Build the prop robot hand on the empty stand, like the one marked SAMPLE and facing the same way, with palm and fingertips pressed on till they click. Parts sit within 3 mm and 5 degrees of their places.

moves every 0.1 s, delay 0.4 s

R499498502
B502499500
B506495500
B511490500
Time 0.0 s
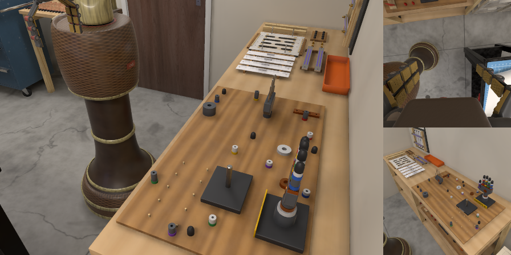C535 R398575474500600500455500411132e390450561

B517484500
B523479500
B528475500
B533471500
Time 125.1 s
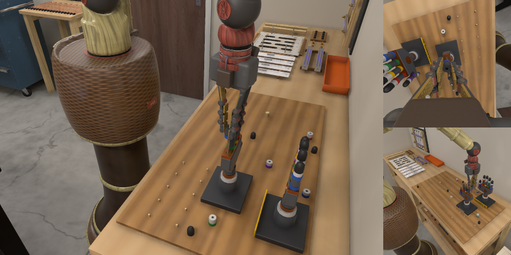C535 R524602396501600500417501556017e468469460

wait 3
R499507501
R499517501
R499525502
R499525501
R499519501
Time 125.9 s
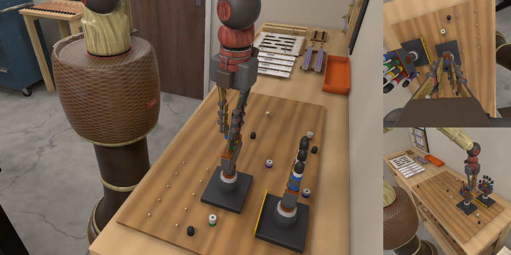C535 R524602396501600500417501556017e468470460

R499513502499501500512
hold
R499500502500500500500
hold
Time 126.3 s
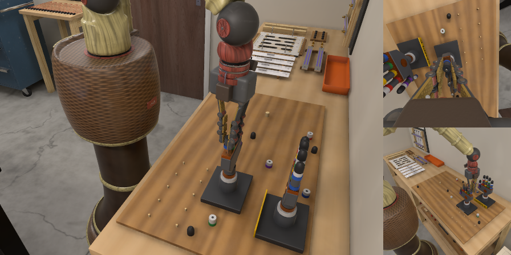C535 R524611396501600500417501556017e471474457

hold
hold
hold
hold
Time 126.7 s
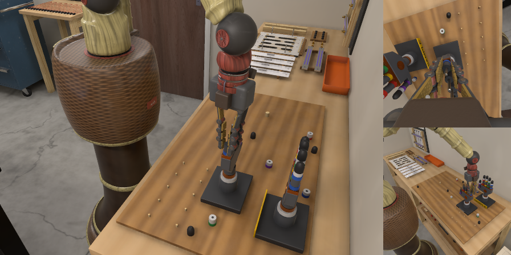C535 R523615397501600500418501557023e472476456

R500487502
R500474502
R501459506
R502452513500500500507
R512452520500499500500
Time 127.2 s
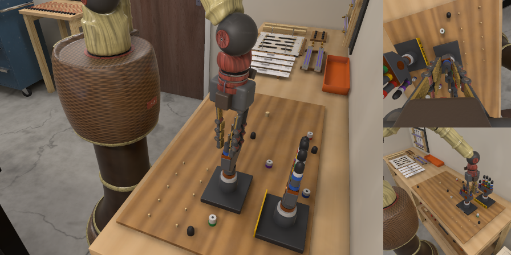C535 R524615396501600500418501557029e472476456

R524459526
R536479532
R542499533500498501500
R542518532
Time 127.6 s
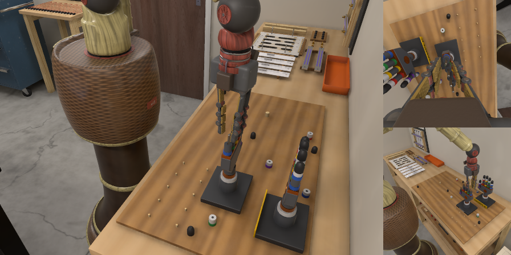C535 R524601398501600500418501557029e468468462

R539528529501498500500
R534536527
R530540524500498499500
R526544522
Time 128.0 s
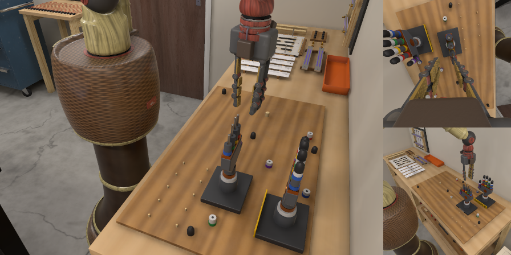C535 R537592410500600499417501555036e471465469

R523547520500499499500
R519550518501499499500
R517551516
R513553513
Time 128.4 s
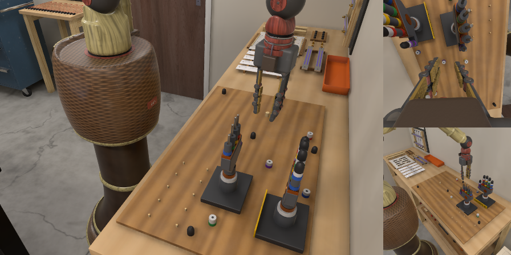C535 R552606421499600500415500553036e483474470

R509554511
R505550508
R502543505
R500531501
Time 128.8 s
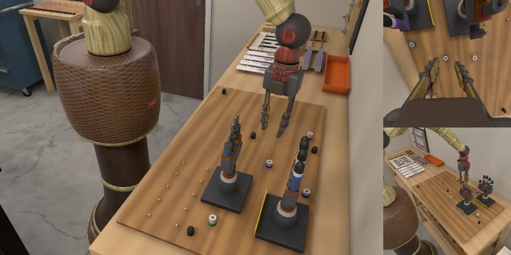C535 R561626429499600500415499552036e495486469

R498520500
R498508500499499499500
R498502500
hold
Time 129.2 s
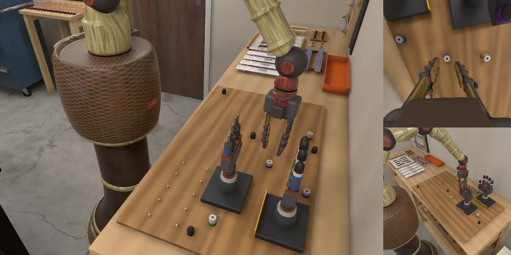C535 R565647432499600501415499552036e503500467

hold
hold
hold
R498498498
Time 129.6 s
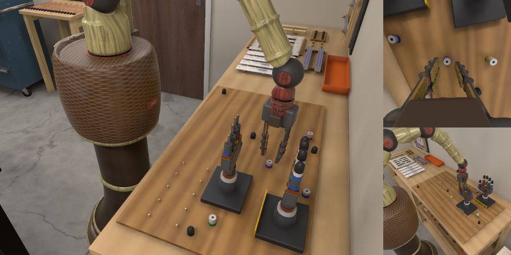C535 R565652433500600500414500551036e505504466

hold
hold
hold
R499506500
R499513500
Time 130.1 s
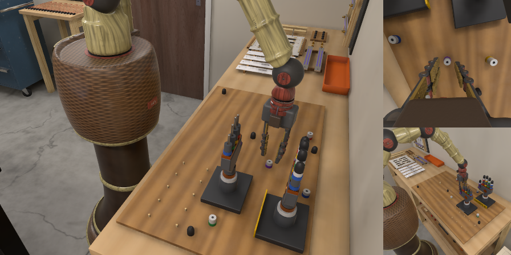C535 R565652432500600500414500551036e505504466

R498519501
R499518500
R499514500
R498508500
R499502500
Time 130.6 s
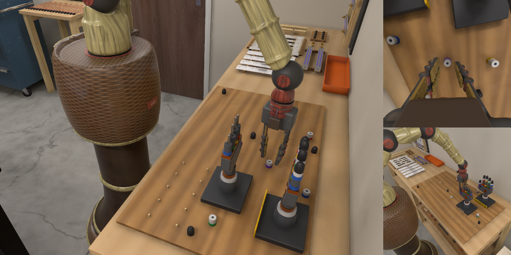C535 R564655432500600500414500551036e505506466

hold
hold
R499498500500500500481
hold
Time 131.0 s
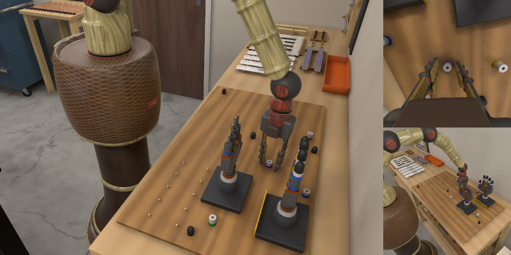C535 R565662432500600500414500551036e507511465

hold
hold
hold
hold
hold
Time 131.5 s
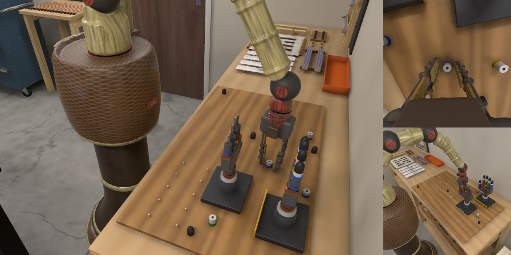C535 R565662432500600500414500551036e507511465

hold
hold
hold
R499488500
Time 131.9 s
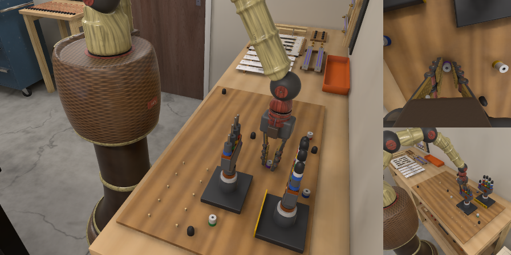C535 R565662432500600500414500551020e507511465

R498477500
R497463499
R493456499501498500500
R489449496500495500500
R484448495500492500500
R480449494500489500500
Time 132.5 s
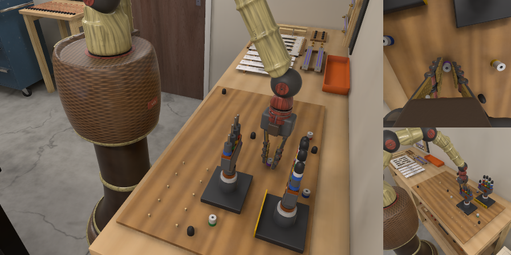C535 R565658432500600500414500551020e506508465

R478450493501487501500
R476451492501486501500
R474452492500486501500
R470455491500487501500
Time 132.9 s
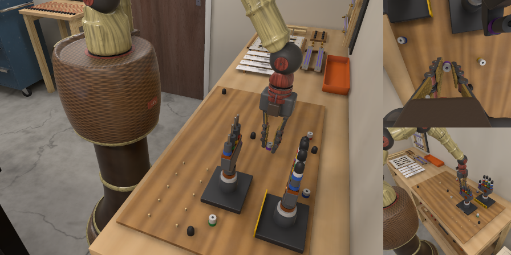C535 R561639431501600499411501546020e498493468

R467460490500488501500
R466473490500490501500
R467487490500492501500
R475499492501495501500
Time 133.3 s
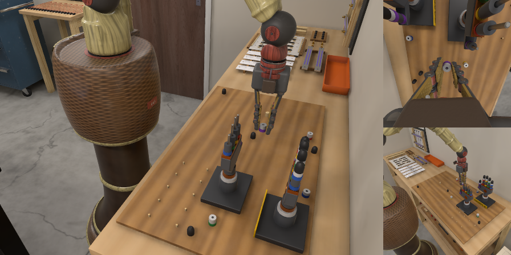C535 R551620428501600500404501528020e487478470

R485505495501497501500
R493505498
hold
hold
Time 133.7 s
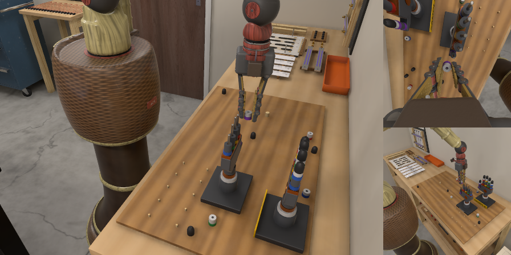C535 R538608424501600499401501514020e476469471

hold
hold
R499498501
hold
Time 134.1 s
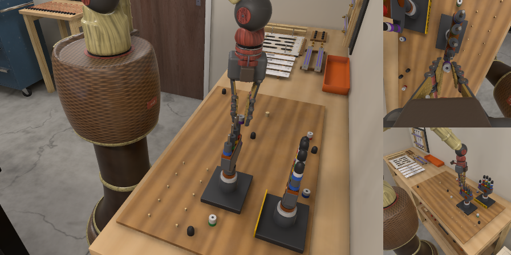C535 R535611422500600500401500511020e475470470

R499498502
hold
hold
hold
R499504501
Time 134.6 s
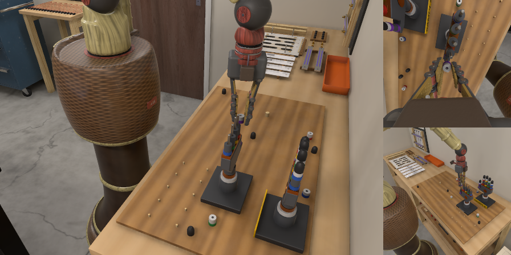C535 R534610422500600500401500511020e475469470

R499509501
R499511501
R500507500
R499505500
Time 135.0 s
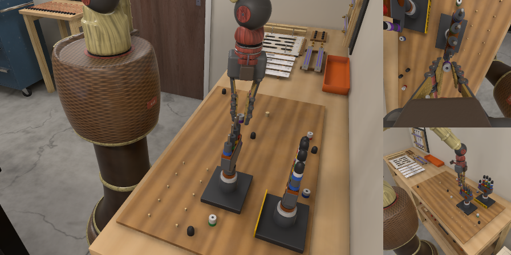C535 R534610423500600500401500511020e475469470

R499504500
R498504501
R499505501
hold
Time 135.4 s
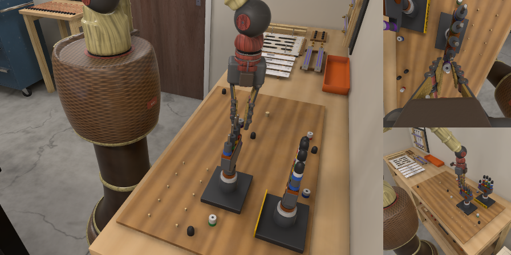C535 R535615423500600500401500511020e476471469

hold
hold
hold
R499506500
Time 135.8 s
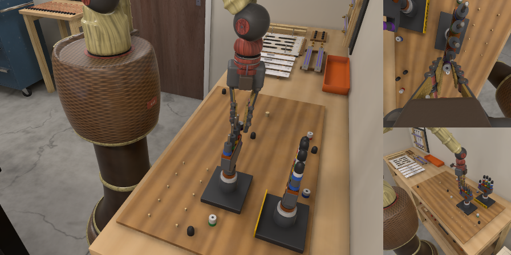C535 R534617423500600500401500511020e477473468

R499512500
R499514501
R499509501500500500512
R499504501
hold
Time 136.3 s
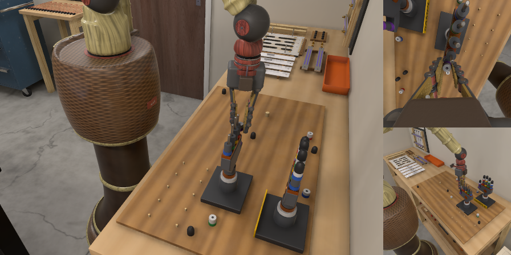C535 R535618422500600500401500511020e478473468

hold
hold
hold
hold
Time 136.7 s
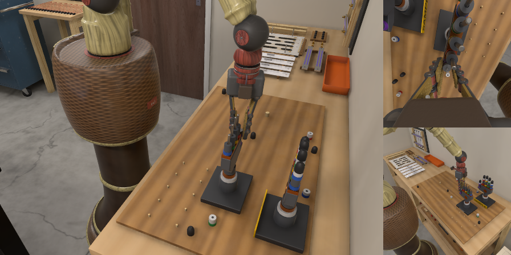C535 R535623422500600500401500511020e480476467

hold
R499487500
R499475502
R500466512500501499500
R501471526500502500500
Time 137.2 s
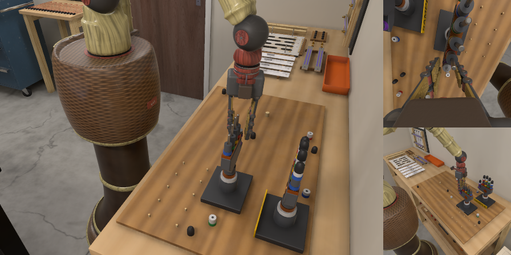C535 R535623422500600500401500511032e480476466

R504491538500504500500
R506516545500506500500
R505538543500507500500
R504546535500508500500
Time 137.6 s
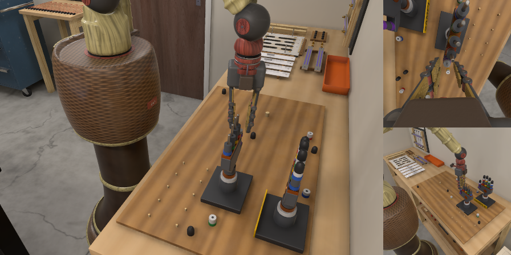C535 R535615424500600500401500512032e476471470

R502552525501508500500
R501553517501508499500
R499550511501506499500
R498544506500505499500
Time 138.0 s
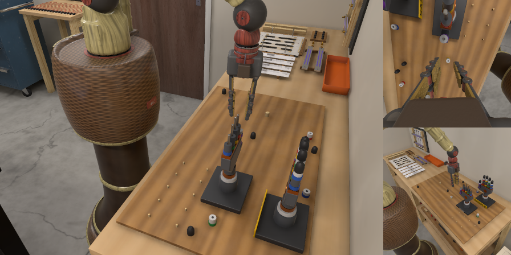C535 R537619440500600499402500519032e479471477

R498532502
R498521501500502499500
R499508500
hold
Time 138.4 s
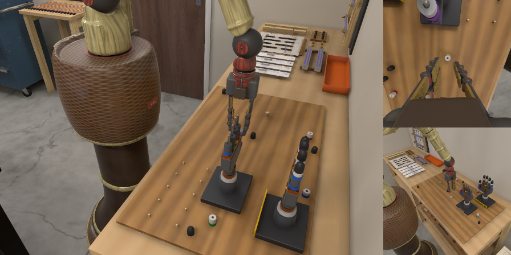C535 R538641449500600500404500530032e489483475

hold
hold
hold
R499499499
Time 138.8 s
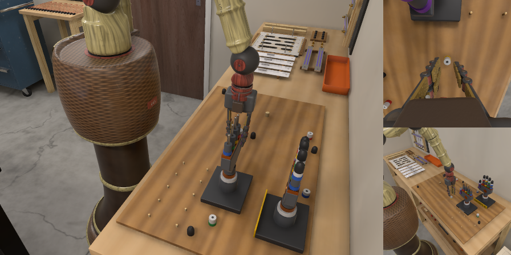C535 R538651449500600500406500533032e494490473

R499499498
hold
hold
hold
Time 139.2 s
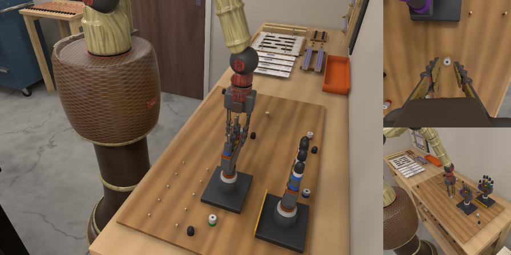C535 R538651449500600500406500533032e494490473

R499505500
R499512500
R498517500
R499517500
R499513500
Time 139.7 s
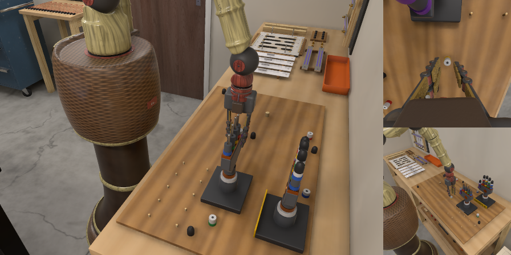C535 R538651449500600500406500533032e494490473

R498508501
R498502500
hold
hold
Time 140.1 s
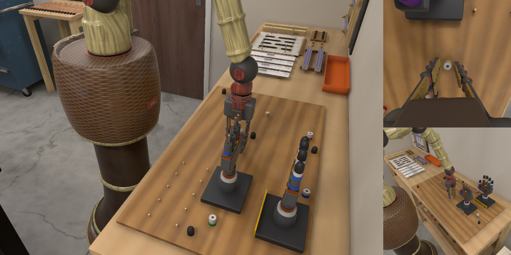C535 R538658449500600500406500533032e496495471

R499499500500500500482
hold
hold
R499498500
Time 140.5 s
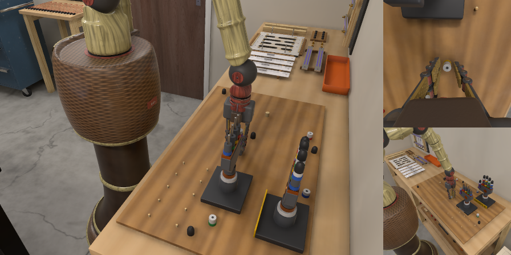C535 R538660449500600500406500533032e497497471

hold
hold
hold
hold
